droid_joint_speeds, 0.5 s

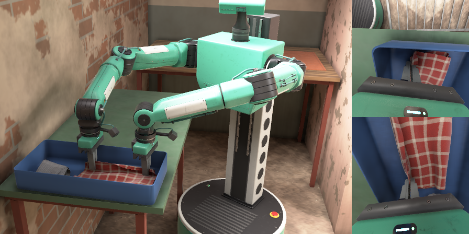R joints 97 10 -114 45 -69 78 -86, 794 -127 29, 2 1 -100, 88 47 2, 3. L joints 101 11 -115 68 -71 74 163, 701 38 26, 0 1 -100, 93 36 1, 4. Torso joints 522. Base. Camera 1527 812 731, -72 -56 -41, -62 78 2

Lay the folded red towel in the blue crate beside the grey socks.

[0.01, 0.01, 0.00, 0.02, 0.00, 0.01, 0.01, 0.59, 0.01, 0.01, 0.00, 0.02, 0.00, 0.00, 0.02, 0.57, 0.000, 0.000, 0.000, 0.000]
